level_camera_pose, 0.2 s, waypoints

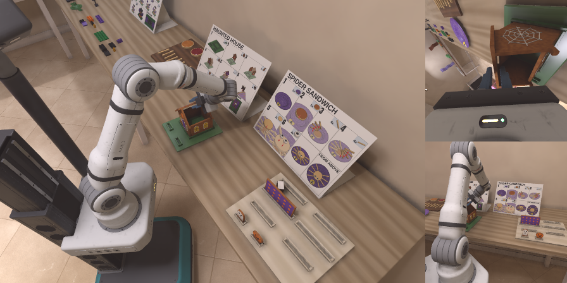R -121 776 828, -64 65 41, 32 71 -62, 17. Base. Camera 912, -4 78 62, 100 5 0
R470694457436565541532571438017 B500500500

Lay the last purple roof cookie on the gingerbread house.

R474690454437567540534570438028
